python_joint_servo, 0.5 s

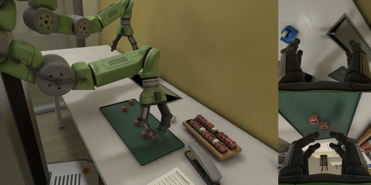R joints -18 -34 74 59 17 -127 49, 432 -205 64, 7 -45 -89, 99 16 0, 26, tips 19 -21 146, 18 21 147, -18 21 146, -18 -21 147. L joints 34 -23 87 49 118 150 -126, 409 421 162, 0 0 -100, 86 -50 0, 126, tips 18 74 147, 18 -74 147, -18 -74 147, -18 74 147. Torso joints 684. Base. Camera 233 -716 504, 21 85 -48, 98 -21 6
right.servo_j([-0.309, -0.597, 1.295, 1.027, 0.304, -2.218, 0.853])
right.gripper.move(0.026)
right.move_thumb(0.019, -0.021, 0.146)
right.move_index(0.018, 0.021, 0.147)
right.move_middle(-0.018, 0.021, 0.146)
right.move_ring(-0.018, -0.021, 0.147)
left.servo_j([0.598, -0.395, 1.521, 0.854, 2.064, 2.616, -2.201])
left.gripper.move(0.126)
left.move_thumb(0.018, 0.074, 0.147)
left.move_index(0.018, -0.074, 0.147)
left.move_middle(-0.018, -0.074, 0.147)
left.move_ring(-0.018, 0.074, 0.147)
torso.move(0.684)
base.move(0.000, 0.000, 0.000)

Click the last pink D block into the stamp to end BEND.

right.servo_j([-0.313, -0.634, 1.264, 1.100, 0.252, -2.134, 0.687])
left.servo_j([0.598, -0.395, 1.520, 0.855, 2.065, 2.616, -2.201])
